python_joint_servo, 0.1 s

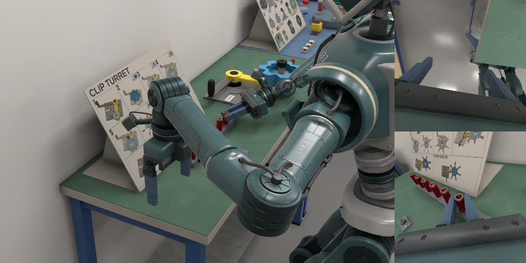R joints 68 63 -109 113 -75 -15 -39, 466 -134 49, 62 72 -32, 76 -65 1, 18. L joints 111 98 -99 125 -85 101 -152, 301 418 181, 1 0 -100, 0 -100 0, 110. Torso joints 413. Base. Camera -195 1113 798, 46 -74 -50, -85 -53 1
right.servo_j([1.183, 1.097, -1.898, 1.981, -1.307, -0.256, -0.680])
right.gripper.move(0.018)
left.servo_j([1.946, 1.704, -1.732, 2.182, -1.491, 1.763, -2.651])
left.gripper.move(0.110)
torso.move(0.413)
base.move(0.000, 0.000, 0.000)

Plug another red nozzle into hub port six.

right.servo_j([1.237, 1.132, -1.907, 2.028, -1.232, -0.230, -0.751])
right.gripper.move(0.000)
